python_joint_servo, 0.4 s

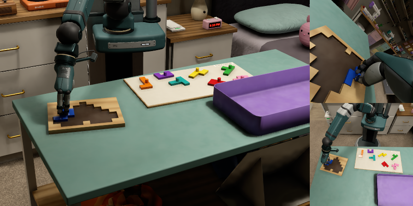R joints 22 47 71 25 -13, 727 -259 32, -4 -13 -99, 98 -20 -1, 4, tips 15 37 125, 24 55 125, 6 56 125. Torso joints 485. Camera 2045 -248 712, -87 18 -45, 20 98 1
arm.servo_j([0.380, 0.817, 1.241, 0.437, -0.231])
arm.gripper.move(0.004)
arm.move_thumb(0.015, 0.037, 0.125)
arm.move_index(0.024, 0.055, 0.125)
arm.move_middle(0.006, 0.056, 0.125)
torso.move(0.485)

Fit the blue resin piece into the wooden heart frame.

arm.servo_j([0.382, 0.817, 1.239, 0.441, -0.233])
arm.gripper.move(0.008)
arm.move_thumb(0.015, 0.033, 0.125)
arm.move_index(0.024, 0.059, 0.125)
arm.move_middle(0.006, 0.059, 0.126)
